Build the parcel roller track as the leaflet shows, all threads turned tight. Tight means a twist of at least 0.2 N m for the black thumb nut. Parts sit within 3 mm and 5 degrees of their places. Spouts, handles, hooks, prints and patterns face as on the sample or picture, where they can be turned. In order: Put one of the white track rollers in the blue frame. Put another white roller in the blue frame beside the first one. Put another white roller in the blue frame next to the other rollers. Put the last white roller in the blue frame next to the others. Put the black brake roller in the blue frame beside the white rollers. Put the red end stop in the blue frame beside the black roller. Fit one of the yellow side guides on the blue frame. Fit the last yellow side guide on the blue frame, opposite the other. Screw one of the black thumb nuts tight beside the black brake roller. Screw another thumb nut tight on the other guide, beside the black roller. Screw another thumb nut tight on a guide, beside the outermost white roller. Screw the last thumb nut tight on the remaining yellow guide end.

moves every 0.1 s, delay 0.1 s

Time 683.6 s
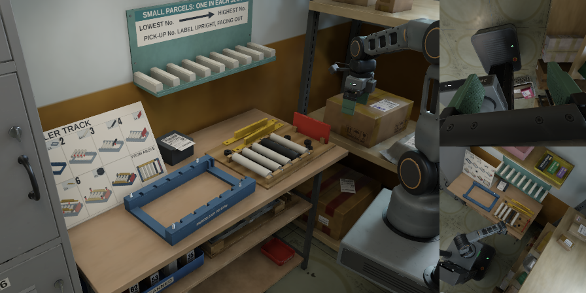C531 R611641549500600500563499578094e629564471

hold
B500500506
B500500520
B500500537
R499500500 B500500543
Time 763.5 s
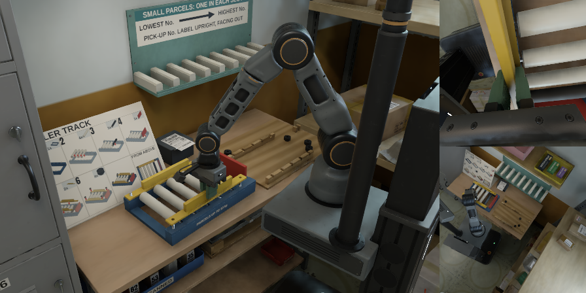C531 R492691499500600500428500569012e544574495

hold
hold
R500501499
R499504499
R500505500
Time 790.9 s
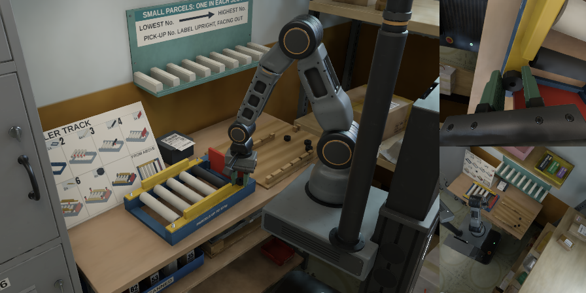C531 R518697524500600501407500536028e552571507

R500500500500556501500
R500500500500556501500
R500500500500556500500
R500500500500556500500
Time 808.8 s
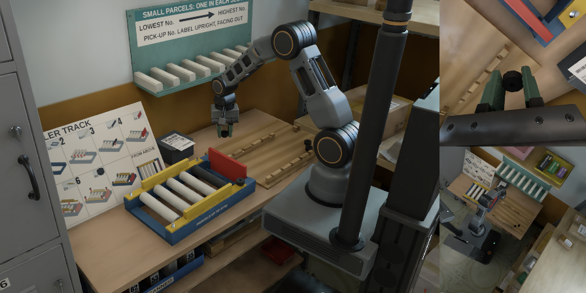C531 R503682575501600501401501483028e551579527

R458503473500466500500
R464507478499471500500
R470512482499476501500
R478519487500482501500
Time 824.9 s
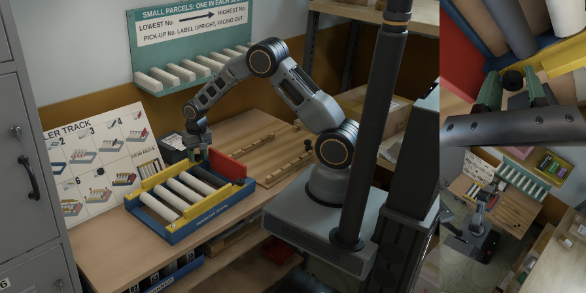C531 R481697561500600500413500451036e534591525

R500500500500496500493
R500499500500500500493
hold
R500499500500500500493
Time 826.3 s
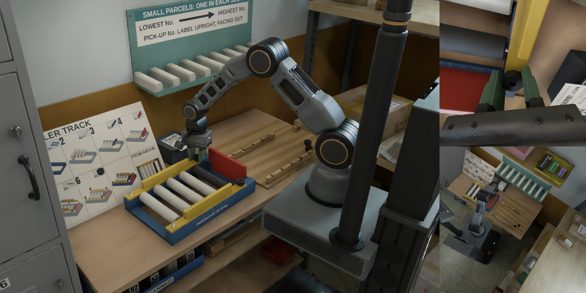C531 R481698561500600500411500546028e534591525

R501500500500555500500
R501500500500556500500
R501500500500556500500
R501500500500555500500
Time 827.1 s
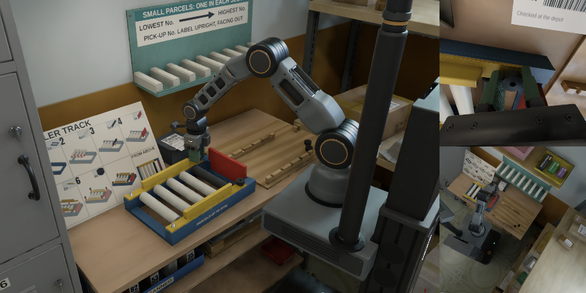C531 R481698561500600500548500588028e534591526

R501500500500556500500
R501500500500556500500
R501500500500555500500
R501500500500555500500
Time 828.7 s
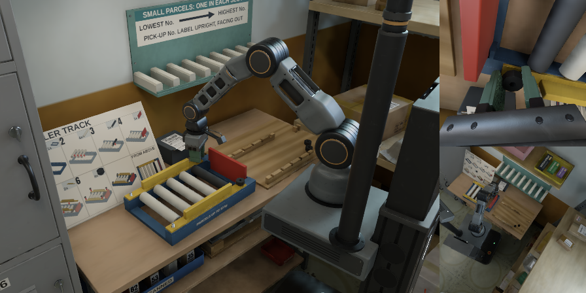C531 R481698561500600500467500406028e534591526

hold
hold
hold
hold
R500500500500478500500
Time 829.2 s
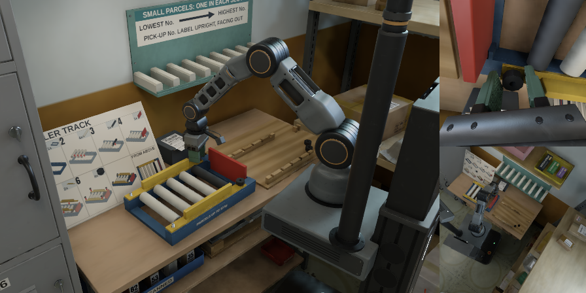C531 R481698561500600500464500407036e534591525

R500500500500456500500
R500500500500446500500
R500500500500445500500
R500500500500444500500
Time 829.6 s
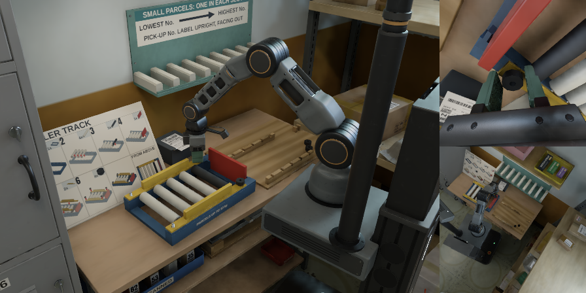C531 R481698561500600501522501403036e534591525

R500500500500444500500
R500500500500445500500
R500500500500445500500
R500500500500445500500
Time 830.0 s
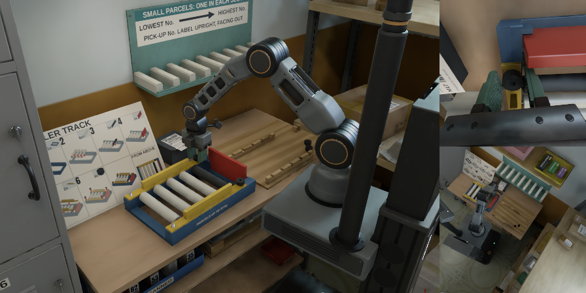C531 R481698561500600501585500448036e534591525

R500500500500445500500
R500500500500445500500
R500500500500445500500
R500500500500445500500
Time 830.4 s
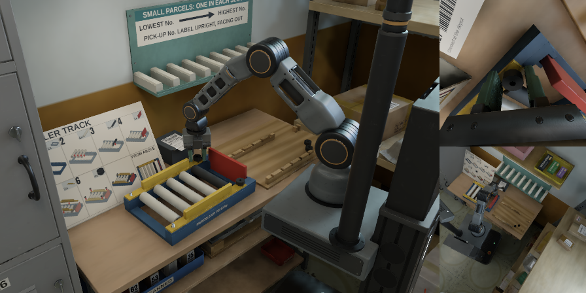C531 R481698561500600501597500525036e534591525

R500500500500445500500
R500500501500445500500
R501499501500445500500
R501499500500445500500
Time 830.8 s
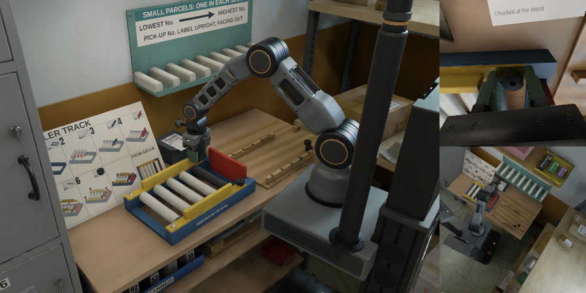C531 R481698561499600500550500586036e534591525

R500500500500445500500
R499500500500445500500
R500500500501445500500
R500500500501445500500
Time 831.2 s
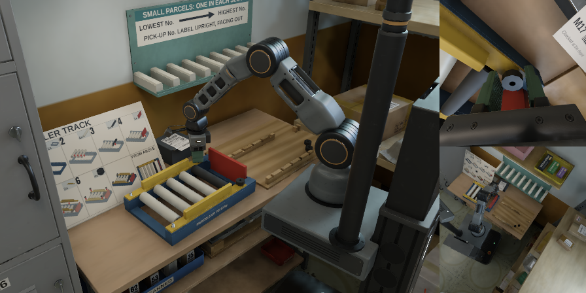C531 R481698561499600500474500597036e534591526

R500500500500445500500
R500500500500444499500
R500500500500445500500
R500500500500445500500
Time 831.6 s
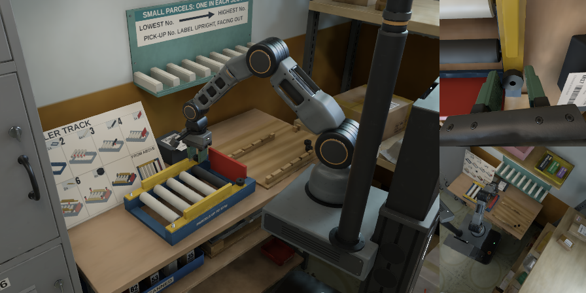C531 R481698561500600501413500549036e534591526

R500500500500445500500
R500500500500445500500
R500500500500447500493
R501500500500460500500
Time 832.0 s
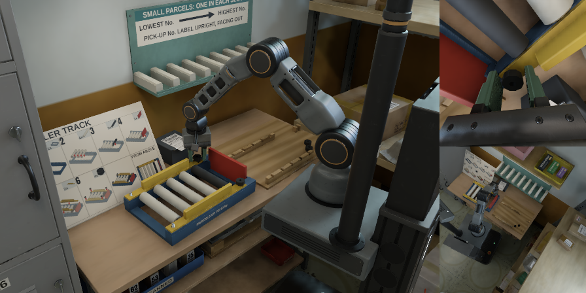C531 R481698561500600500404500472036e534591525

R501500500500475500500
R500499500500488500500
R500499500500496500493
hold
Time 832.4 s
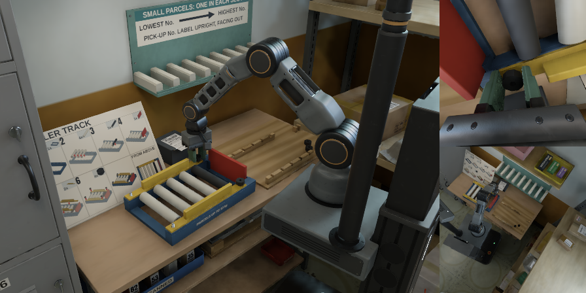C531 R481698561500600500418500443028e534591525

R500500500500501500493
hold
hold
R500500500500522500500
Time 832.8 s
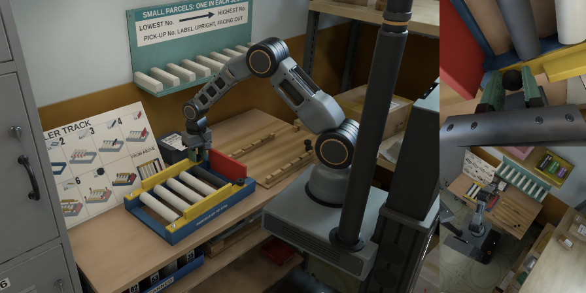C531 R481698561500600500418500443028e534591525

R500500500500544500500
R500500500500554500500
R500500500500555500500
R501500500500556500500
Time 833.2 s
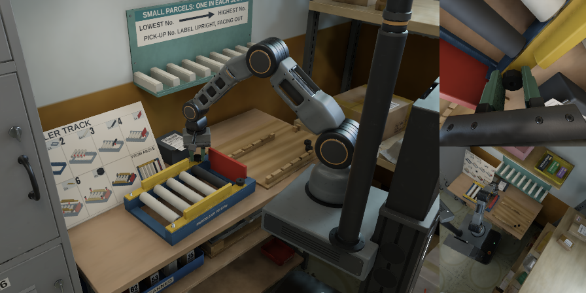C531 R481698561500600500400500499028e534591525

R501500500500556500500
R501500500500555500500
R501500500500555500500
R501500500500556500500
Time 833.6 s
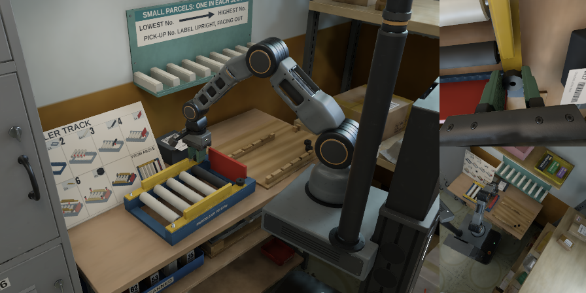C531 R481698561500600500430500571028e534591525

R501500500500556500500
R501500500500555500500
R501500500500555500500
R501500500500555500500
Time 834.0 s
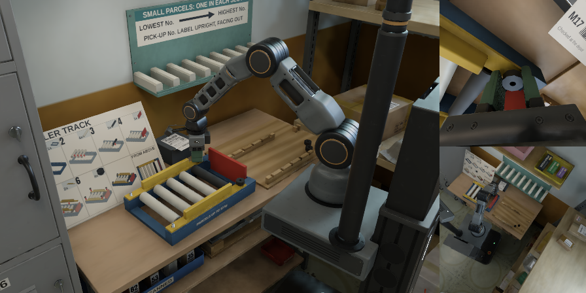C531 R481698561500600500502500600028e534591526

R501500500500555500500
R501500500500555500500
R501500500500556500500
R501500500500556500500
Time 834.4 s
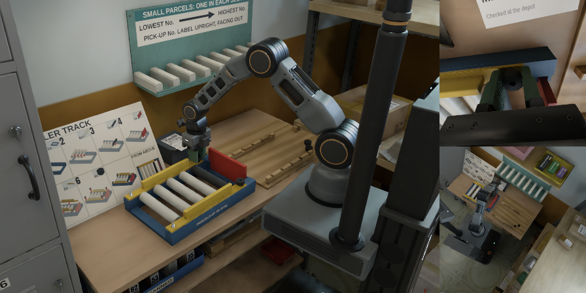C531 R481698561500600501573500568028e534591526

R501500500500555500500
R501500500500555500500
R501500500500556500500
R501500500500556500500
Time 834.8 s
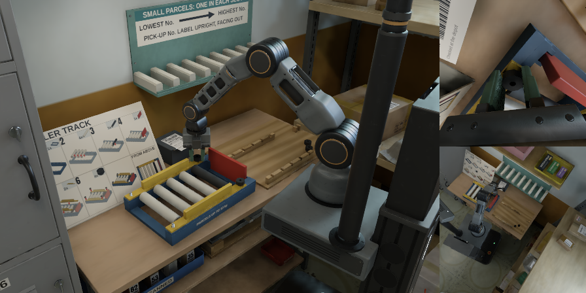C531 R481698561500600501600500496028e534591526

R500500500500555500500
R500500500500555500500
R500500500500556500500
R500500500500556500500
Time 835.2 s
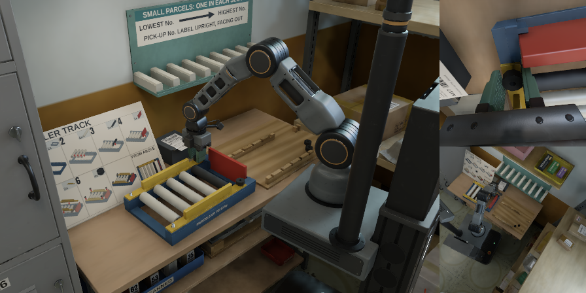C531 R481698561500600501567500426028e534591526

R500500500500555500500
R500500500500549500500
R500500500500540500500
R500500500500530500500
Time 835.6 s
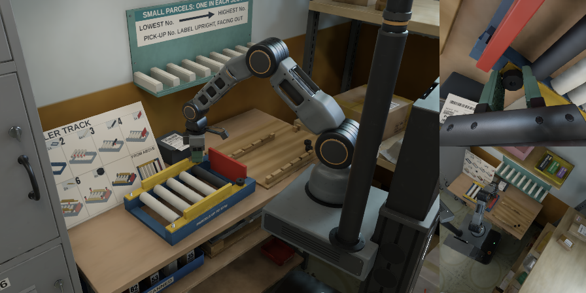C531 R481698561500600500502500400029e534591526

R500500500500522500500
R501500500500514500500
hold
hold
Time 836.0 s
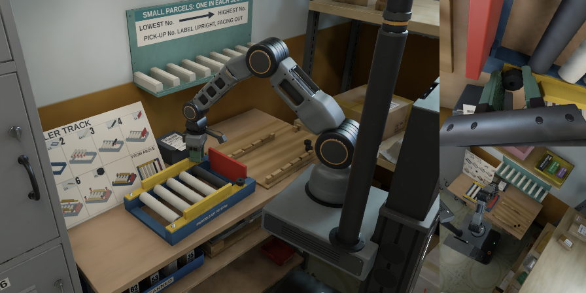C531 R481698561500600500476500403029e534591526

R500500500500501500510
R500500500500501500509
hold
hold
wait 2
